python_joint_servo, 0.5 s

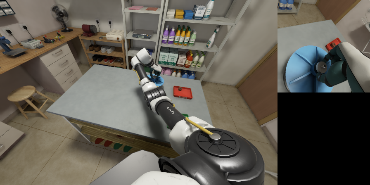R joints 56 19 47 -27 -105 88, 543 -514 968, 0 0 -100, -34 -94 0, 17, tips 15 25 125, 15 68 126, 6 45 62, -11 43 56, -22 42 51. Torso joints 358. Base. Head -33 45. Camera 76 -49 1460, 57 -38 -73, -54 -84 2
arm.servo_j([0.978, 0.330, 0.825, -0.474, -1.824, 1.530])
arm.gripper.move(0.017)
arm.move_thumb(0.015, 0.025, 0.125)
arm.move_index(0.015, 0.068, 0.126)
arm.move_middle(0.006, 0.045, 0.062)
arm.move_ring(-0.011, 0.043, 0.056)
arm.move_little(-0.022, 0.042, 0.051)
torso.move(0.358)
base.move(0.000, 0.000, 0.000)
head.move(-0.576, 0.784)

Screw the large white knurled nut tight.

arm.servo_j([0.626, 0.528, 1.423, 0.021, -1.568, 0.717])
arm.gripper.move(0.022)
arm.move_thumb(0.014, 0.021, 0.124)
arm.move_index(0.015, 0.073, 0.125)
arm.move_middle(0.006, 0.043, 0.072)
arm.move_ring(-0.010, 0.041, 0.064)
arm.move_little(-0.021, 0.040, 0.057)
